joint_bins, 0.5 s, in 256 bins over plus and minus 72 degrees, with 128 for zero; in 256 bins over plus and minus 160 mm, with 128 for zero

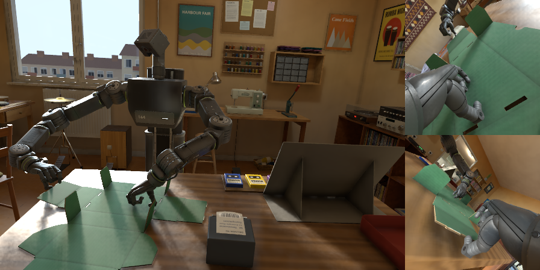R joints 46 54 -58 70 148 -56 -98, 561 -249 34, 23 55 -80, 25 76 59, 29, tips 12 11 90, 13 69 92, 5 37 62, -9 33 55, -18 33 50. L joints 71 28 -86 64 110 -57 -64, 580 74 1, 0 0 -100, -3 100 0, 30, tips 13 -10 91, 13 -68 91, 5 -37 62, -8 -34 55, -18 -33 50. Torso joints 653. Base. Camera 1424 346 494, -96 -8 -25, -10 99 6

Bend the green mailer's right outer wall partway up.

128 131 135 139 120 131 141 86 128 127 129 128 128 128 128 128 128 128 128 128 128 128 128 128 128 128 128 128 128 128 100 128 128 128 128 128 129 128 128 128 128 128 128 128 128 128 128 128 128 128
